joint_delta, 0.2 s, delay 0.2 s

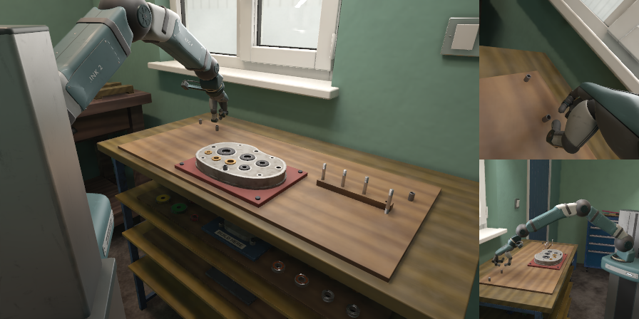R joints 36 48 71 24 0, 651 -410 46, 0 0 -100, 81 -59 -1, 9, tips 18 30 106, 18 65 108, 6 43 74. Torso joints 552. Base. Camera -421 -224 385, 88 -22 -41, -24 -97 1

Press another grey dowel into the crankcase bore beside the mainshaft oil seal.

R497513488495499500t500500500i500499500m500501499 B500500500
